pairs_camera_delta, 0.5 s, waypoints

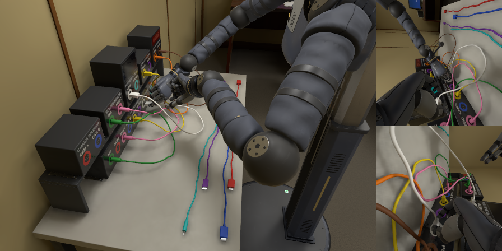R -151 -95 1131, -75 46 47, -14 58 -80, 7, tips 17 31 124, 15 61 125, 7 45 63, -10 43 56, -22 42 51. L -56 -79 904, -74 43 52, -19 61 -77, 18, tips 15 -24 124, 16 -70 126, 6 -44 74, -10 -40 66, -21 -39 59. Base. Camera 673, 0 -79 -61

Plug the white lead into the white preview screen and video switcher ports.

R: position x=-6 y=-3 z=+3 rotation rx=+1.3 ry=-0.9 rz=-0.8 grip=-7 thumb thumb_x=+2 thumb_y=+27 thumb_z=-10 index index_x=+5 index_y=-25 index_z=-11 middle middle_x=+0 middle_y=+0 middle_z=+1 ring ring_x=+0 ring_y=+0 ring_z=+0 little little_x=+0 little_y=+0 little_z=+1 | L: position x=-1 y=+0 z=+1 rotation rx=+0.0 ry=+0.0 rz=-0.1 grip=+1 thumb thumb_x=+0 thumb_y=+0 thumb_z=+0 index index_x=+0 index_y=+0 index_z=+0 middle middle_x=+0 middle_y=+0 middle_z=+0 ring ring_x=+0 ring_y=-1 ring_z=-1 little little_x=-1 little_y=+0 little_z=-1 | base forward=+0 left=+0 turn_left=+0.0
